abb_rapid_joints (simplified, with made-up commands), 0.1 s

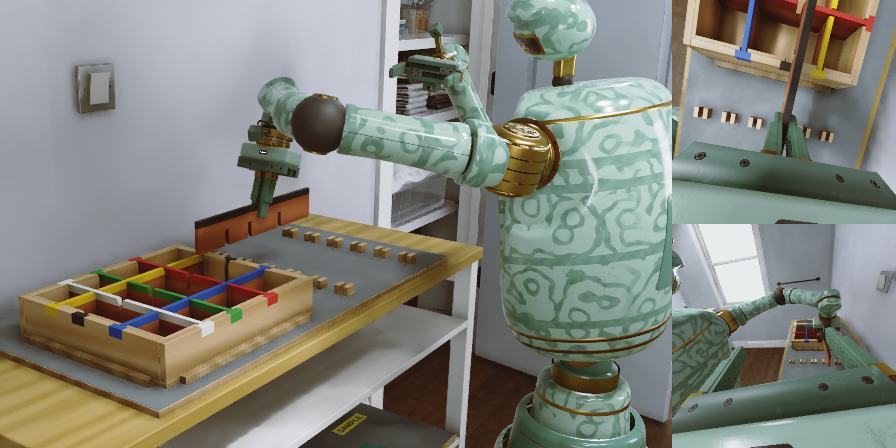R joints 64 23 -11 110 -92 96 -59, 431 -81 375, -17 98 -7, 98 17 10, 110. L joints 115 44 -102 92 -139 128 90, 544 315 148, 0 33 -94, 100 0 0, 7. Torso joints 264. Base. Camera -427 1535 556, 53 -81 -27, -83 -55 3
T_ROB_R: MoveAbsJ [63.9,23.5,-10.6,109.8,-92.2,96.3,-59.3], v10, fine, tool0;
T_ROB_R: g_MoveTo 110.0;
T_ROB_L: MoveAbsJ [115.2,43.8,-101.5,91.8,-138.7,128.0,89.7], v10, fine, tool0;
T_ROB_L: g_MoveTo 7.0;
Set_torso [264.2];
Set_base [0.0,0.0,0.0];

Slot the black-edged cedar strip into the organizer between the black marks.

T_ROB_L: MoveAbsJ [116.7,50.2,-103.6,91.1,-139.5,125.9,83.9], v300, fine, tool0;
T_ROB_L: g_MoveTo 0.0;
Set_base [-0.1,0.0,0.0];
